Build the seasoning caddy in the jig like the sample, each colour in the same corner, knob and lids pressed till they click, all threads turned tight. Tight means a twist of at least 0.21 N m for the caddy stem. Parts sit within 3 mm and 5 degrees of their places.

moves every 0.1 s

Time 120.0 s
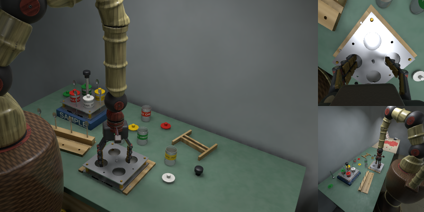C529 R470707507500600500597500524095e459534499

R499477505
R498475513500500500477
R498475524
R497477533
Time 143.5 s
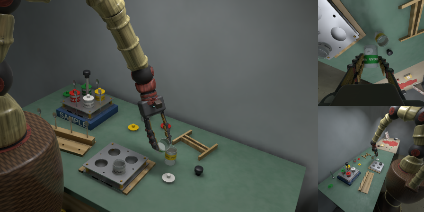C529 R515683510532590471587484546048e445535495

R494512465481501494500
R494514465481501494500
R494515466482501494500
R494515466482501494500
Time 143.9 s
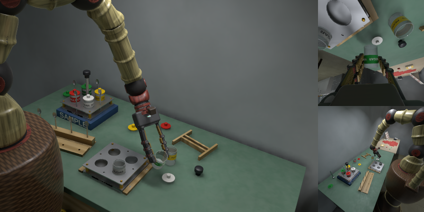C529 R512689495537576446587492549048e447545500

R494515465482502494500
R494517469482502493500
R495520475482502493500
R496521482484501493500
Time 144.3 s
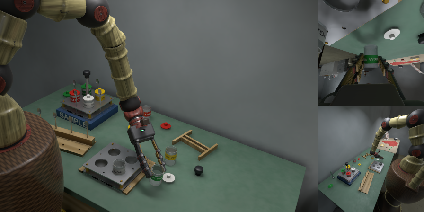C529 R510697483540557428588498548048e451561506

R497519487487501494500
R498513492491500496500
R499509496495500497500
R499506499498500498500
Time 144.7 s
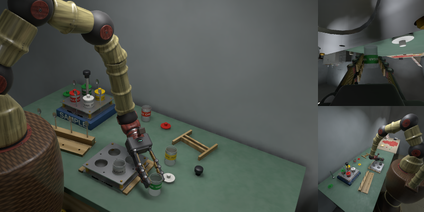C529 R509703479543543421588500547048e453575511

R499505499
R500504500
R500504499
R499503499
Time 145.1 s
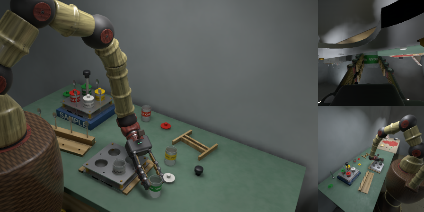C529 R509705479543542420588500547048e453578512

R499504499
hold
hold
R499503498502500501515
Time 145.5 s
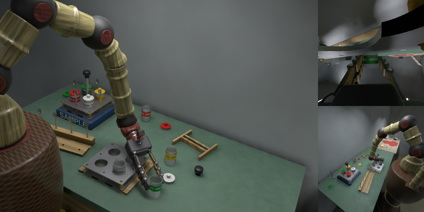C529 R509706479543541420588500547048e454579512

hold
R499503498501501500500
R499503498501501500500
hold
